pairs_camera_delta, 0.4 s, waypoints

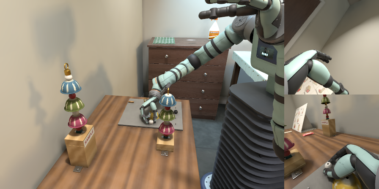R 38 114 804, 22 90 -38, -96 13 -24, 7, tips 13 25 104, 13 54 105, 5 36 62. L 98 -132 276, -98 -8 18, 19 -11 98, 81, tips 13 10 103, 18 -89 104, 3 -90 105. Base. Camera 483, -1 -89 -45

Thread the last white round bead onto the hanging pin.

R: position x=+0 y=-17 z=-9 rotation rx=-0.1 ry=+0.3 rz=-0.3 grip=-7 thumb thumb_x=+0 thumb_y=+6 thumb_z=-1 index index_x=+1 index_y=-5 index_z=-2 middle middle_x=+0 middle_y=+0 middle_z=-5 | L: position x=+0 y=+0 z=+0 rotation rx=+0.4 ry=+0.3 rz=+0.5 thumb thumb_x=+0 thumb_y=+0 thumb_z=+0 middle middle_x=+0 middle_y=+0 middle_z=+0 | base forward=+0 left=+0 turn_left=+0.0
